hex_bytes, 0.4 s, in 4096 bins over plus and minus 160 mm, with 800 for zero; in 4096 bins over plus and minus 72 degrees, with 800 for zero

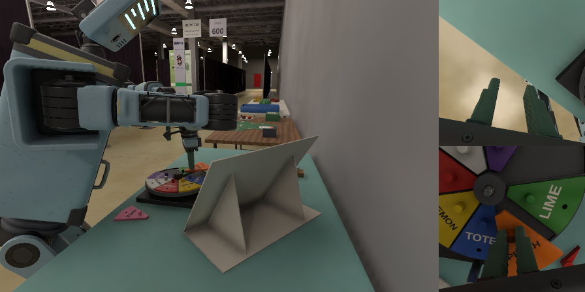R -114 330 901, 4 100 3, -26 -2 96, 10. L -253 270 1142, 0 100 -1, 22 -1 -98, 32. Base. Camera 433, 0 27 96, 100 0 0

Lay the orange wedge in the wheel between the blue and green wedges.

82C81B889800800800FFF800800800800800800B66800800800
